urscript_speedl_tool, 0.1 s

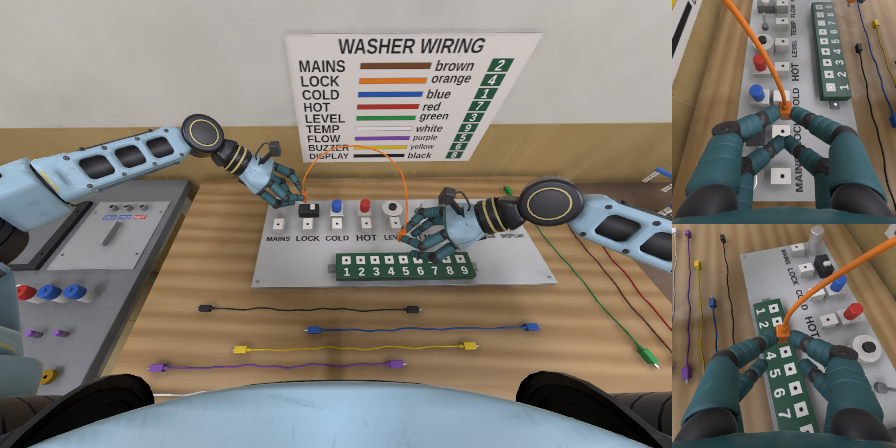R 162 405 255, -66 73 16, 24 0 97, 7, tips 19 -12 130, 19 11 130, -19 25 131, -19 -27 131. L -100 404 375, 68 73 1, 1 1 -100, 7, tips 19 13 130, 19 -11 131, -19 -4 130, -19 5 130. Base. Camera 562, 0 81 58, 100 0 0

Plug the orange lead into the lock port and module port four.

speedl(in_tool([0.001, 0.004, 0.003, 0.00, 0.00, 0.00]), a=5) # right
rq_move(255) # right
set_thumb([0.000, 0.000, 0.000]) # right
set_index([0.000, 0.000, 0.000]) # right
set_middle([0.000, 0.000, 0.000]) # right
set_ring([0.000, 0.000, 0.000]) # right
speedl(in_tool([-0.003, -0.005, 0.001, 0.00, 0.00, 0.00]), a=5) # left
rq_move(255) # left
set_thumb([0.000, 0.000, 0.000]) # left
set_index([0.000, 0.000, 0.000]) # left
set_middle([0.000, 0.000, 0.000]) # left
set_ring([0.000, 0.000, 0.000]) # left
set_base([0.000, 0.000, 0.00])
